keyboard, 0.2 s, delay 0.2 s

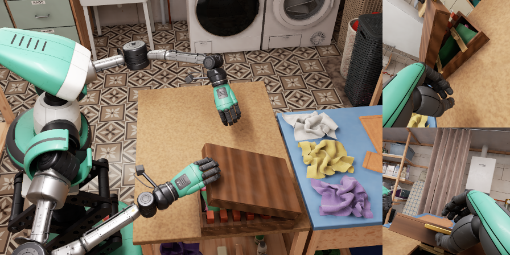R 10 957 803, 58 51 63, 64 -77 5, 34, tips 15 22 124, 21 71 125, 4 72 125, -13 71 122, -28 74 109. L 91 1030 1088, 25 97 -3, -11 6 99, 4, tips 15 -38 125, 21 -56 125, 4 -56 125, -12 -57 121, -27 -59 109. Base. Camera 1171, -3 70 72, 100 4 0

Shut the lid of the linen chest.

R> a5 f9 s1 l1 x1
